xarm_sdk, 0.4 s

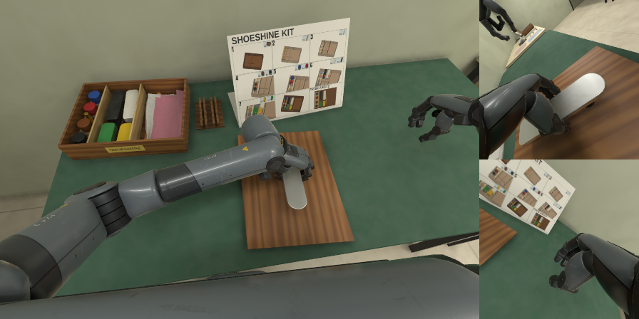R 440 -504 205, 0 0 -100, 100 -8 0, 29, tips 17 24 123, 26 70 124, 6 69 124, -13 40 67. L 417 -189 55, 0 0 -100, 2 100 0, 52, tips 17 -15 123, 27 -84 125, 6 -85 124, -16 -85 121. Base. Head -6 58. Camera 118 -8 660, 52 -5 -85, -10 -100 0
right.set_servo_cartesian([440.5, -503.8, 205.3, 179.7, 0.1, 85.3])
right.set_gripper_position(257)
right.move_thumb(16.8, 24.0, 123.4)
right.move_index(25.6, 69.7, 124.5)
right.move_middle(5.6, 69.4, 124.5)
right.move_ring(-13.1, 40.2, 66.6)
left.set_servo_cartesian([416.9, -188.9, 54.7, -179.7, 0.1, 179.1])
left.set_gripper_position(462)
left.move_thumb(17.1, -15.5, 123.2)
left.move_index(26.9, -83.7, 124.8)
left.move_middle(5.6, -84.7, 124.4)
left.move_ring(-16.0, -84.9, 120.8)
base.move(0.0, 0.0, 0.0)
head.move(-5.7, 58.3)

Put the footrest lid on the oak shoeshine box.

right.set_servo_cartesian([440.5, -503.3, 205.5, 179.7, 0.1, 85.3])
right.set_gripper_position(255)
right.move_thumb(16.8, 24.4, 123.3)
right.move_index(25.9, 69.7, 124.4)
right.move_middle(5.6, 69.5, 124.5)
right.move_ring(-13.2, 40.2, 66.6)
left.set_servo_cartesian([417.0, -188.1, 57.7, -179.7, 0.1, 179.1])
left.set_gripper_position(297)
left.move_thumb(20.0, -48.3, 115.2)
left.move_index(24.8, -61.7, 121.6)
left.move_middle(5.6, -72.1, 122.2)
left.move_ring(-16.0, -78.9, 120.8)
base.move(-0.1, 0.0, 0.0)
head.move(-5.5, 58.3)
